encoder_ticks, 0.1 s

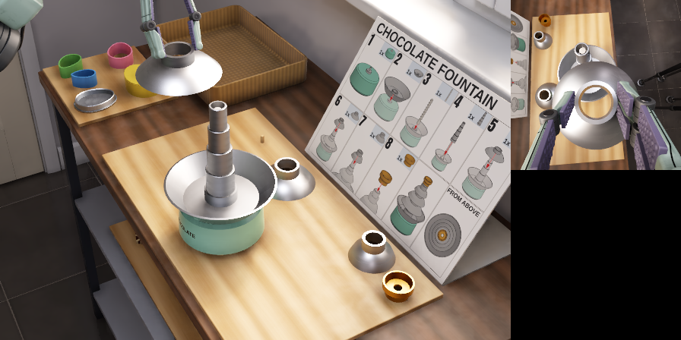R joints -39 116 59 62 47 115 56, 705 -66 1193, -15 -46 -87, -96 30 0, 52. Torso joints 590. Base. Camera 95 -932 1767, 52 58 -62, 74 -67 0
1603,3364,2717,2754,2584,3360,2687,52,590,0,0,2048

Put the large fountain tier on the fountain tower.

1677,3395,2761,2720,2551,3355,2732,43,590,0,0,2048
